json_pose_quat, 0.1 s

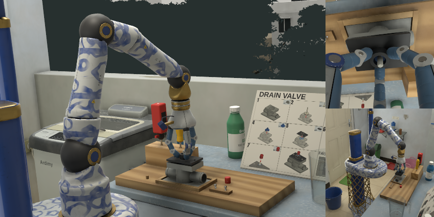R 439 6 1011, 2 1 -100, 42 91 1, 26, tips 0 -21 146, 19 10 146, -18 10 146. Base. Camera -616 -1197 1491, 62 76 -20, 76 -64 -7
{"arm": {"position": [0.439, 0.006, 1.011], "rotation": [0.007, 0.216, 0.976, 0.005], "gripper": 0.026, "thumb": [0.000, -0.021, 0.146], "index": [0.019, 0.010, 0.146], "middle": [-0.018, 0.010, 0.146]}, "base": [0.000, 0.000, 0.000]}

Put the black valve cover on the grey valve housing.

{"arm": {"position": [0.439, 0.006, 1.007], "gripper": 0.011, "thumb": [0.000, -0.010, 0.141], "index": [0.004, 0.003, 0.139], "middle": [-0.003, 0.001, 0.139]}}
